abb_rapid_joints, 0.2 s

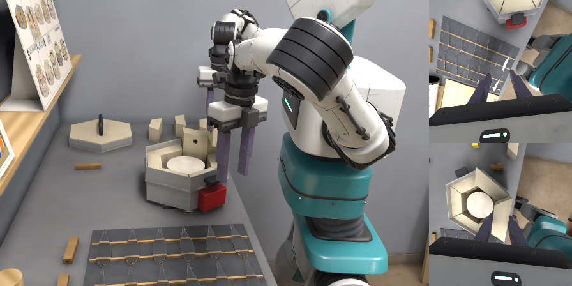R joints 117 45 -93 129 -65 91 -16, 310 -151 1073, 0 0 -100, -99 -17 0, 40. L joints 138 41 -111 134 -55 77 32, 278 140 1077, 0 0 -100, -77 -64 0, 53. Torso joints 391. Base. Camera 342 937 1493, -2 -92 -40, -100 -1 7
T_ROB_R: MoveAbsJ [117.0,45.1,-93.0,128.9,-65.0,90.8,-16.2], vmax, fine, tool0;
T_ROB_R: g_MoveTo 39.7;
T_ROB_L: MoveAbsJ [138.0,41.0,-110.8,133.6,-55.0,76.6,31.8], vmax, fine, tool0;
T_ROB_L: g_MoveTo 52.6;
Set_torso [390.9];
Set_base [0.0,0.0,0.0];

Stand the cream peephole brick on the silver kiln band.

T_ROB_R: MoveAbsJ [114.9,44.9,-94.4,130.1,-67.7,89.3,-15.3], vmax, fine, tool0;
T_ROB_R: g_MoveTo 0.0;
Set_base [-0.2,0.0,0.0];
